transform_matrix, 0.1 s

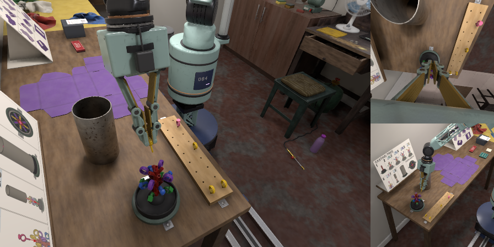R 669 -561 188, 26 0 -96, 0 100 0, 6. Base. Camera 1030 -699 579, -61 42 -67, 49 87 8
matrix: -0.965 -0.001 0.264 0.669 0.001 1.000 0.005 -0.561 -0.264 0.005 -0.965 0.188; gripper: 0.006
base: 0.000 0.000 0.000

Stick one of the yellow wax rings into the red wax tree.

matrix: -0.940 0.008 0.340 0.688 0.007 1.000 -0.003 -0.573 -0.340 -0.001 -0.940 0.187; gripper: 0.000
